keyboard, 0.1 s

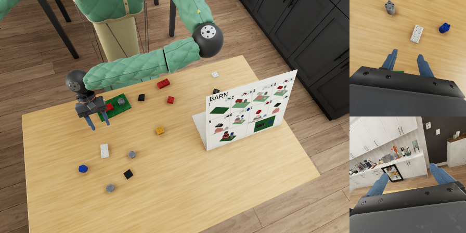R -386 180 214, 52 7 -85, -85 14 -51, 110. L -281 779 296, 21 84 -50, -93 1 -38, 53. Camera 857, 6 91 40, 100 -6 0

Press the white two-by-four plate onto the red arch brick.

L> d1 f1 s21 e1
